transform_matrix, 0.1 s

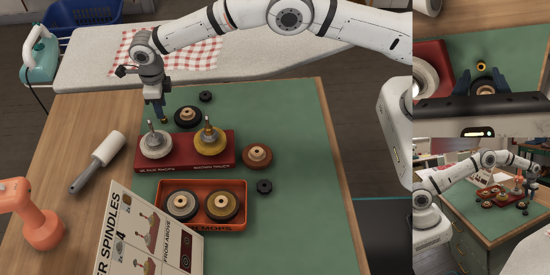R 790 -87 67, 1 -1 -100, 0 -100 1, 42. Base. Camera 542 739 903, 10 -64 -76, -99 -3 -10
matrix: 1.000 -0.002 0.007 0.790 -0.002 -1.000 -0.008 -0.087 0.007 0.008 -1.000 0.067; gripper: 0.042
base: 0.000 0.000 0.000

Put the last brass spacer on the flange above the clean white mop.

matrix: 1.000 -0.002 0.005 0.790 -0.002 -1.000 -0.008 -0.086 0.005 0.008 -1.000 0.038
